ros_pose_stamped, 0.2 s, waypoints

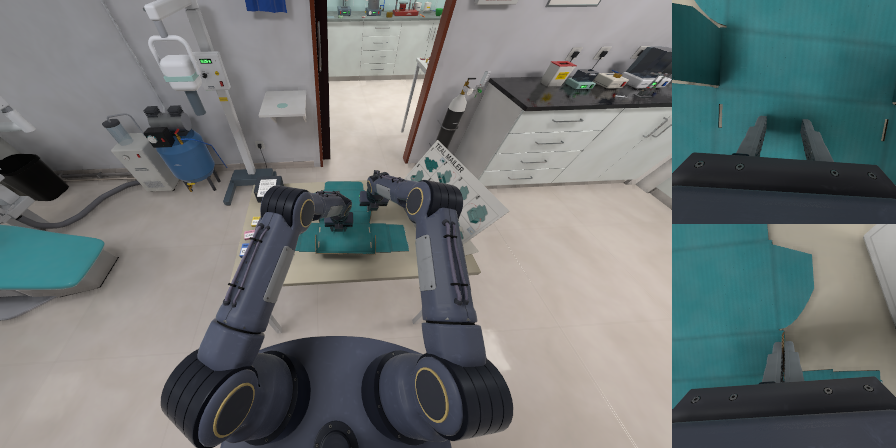R 719 -152 59, 35 0 -94, -1 -100 0, 2. L 635 -12 17, 26 0 -96, 0 -100 0, 44. Base. Head 0 52. Camera 49 -1 792, 62 0 -78, 0 -100 0
right_pose: {position: {x: 0.7188, y: -0.1524, z: 0.0589}, orientation: {x: -0.984, y: 0.005, z: -0.177, w: 0.000}}
right_gripper: {position: 0.0022}
left_pose: {position: {x: 0.6354, y: -0.0121, z: 0.0170}, orientation: {x: 0.991, y: -0.002, z: 0.134, w: 0.000}}
left_gripper: {position: 0.0436}
base: {forward: 0.0000, left: 0.0000, turn_left: 0.000}
head: {pan: -0.001, tilt: 0.900}

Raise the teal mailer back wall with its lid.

right_pose: {position: {x: 0.7037, y: -0.1519, z: 0.0668}, orientation: {x: -0.987, y: 0.005, z: -0.163, w: 0.000}}
right_gripper: {position: 0.0014}
left_pose: {position: {x: 0.6383, y: -0.0115, z: 0.0084}, orientation: {x: 0.991, y: -0.002, z: 0.133, w: 0.000}}
left_gripper: {position: 0.0442}
base: {forward: -0.0001, left: 0.0000, turn_left: 0.000}
head: {pan: 0.000, tilt: 0.900}
